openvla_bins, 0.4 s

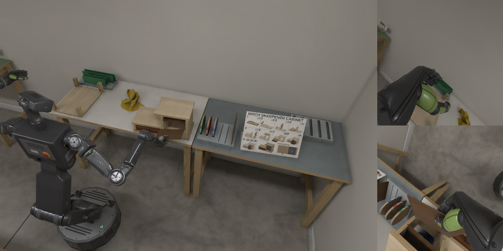R -147 84 1771, 49 -39 78, 12 92 38, 0, tips 14 38 124, 20 51 124, 4 51 124, -12 50 121, -27 51 108. L -1151 -355 1825, 85 -13 51, 46 65 -60, 60, tips 15 -10 124, 21 -85 126, 4 -84 126, -13 -85 122, -28 -87 109. Base. Camera 1528, 1 -70 -71

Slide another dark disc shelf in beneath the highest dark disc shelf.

131 122 137 122 127 140 0 129 129 128 128 129 129 128 128 129 128 128 128 128 128 128 128 128 128 128 128 128 159 128 128 128 128 128 128 128 128 128 128 128 128 128 128 128 128 128 128
